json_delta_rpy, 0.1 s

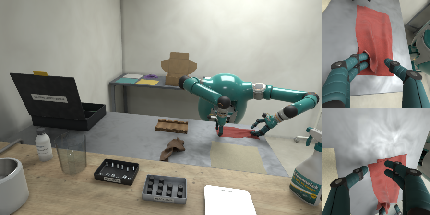R 495 -65 37, -38 5 -92, -92 -5 38, 37, tips 0 -28 146, 12 26 147, -12 27 146. L 429 154 36, -22 -67 -71, -95 -1 31, 37, tips 0 28 146, 12 -27 147, -12 -27 147. Base. Camera 1698 -242 621, -92 -15 -36, -17 98 3

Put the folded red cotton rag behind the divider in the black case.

{"right": {"position": {"x": 2.0, "y": -0.1, "z": 0.7}, "rotation": {"roll": -0.3, "pitch": -0.9, "yaw": 0.0}, "grip": 0.30}, "left": {"position": {"x": 2.8, "y": 0.1, "z": -0.6}, "rotation": {"roll": 0.9, "pitch": -2.7, "yaw": 0.0}, "grip": 0.30}}
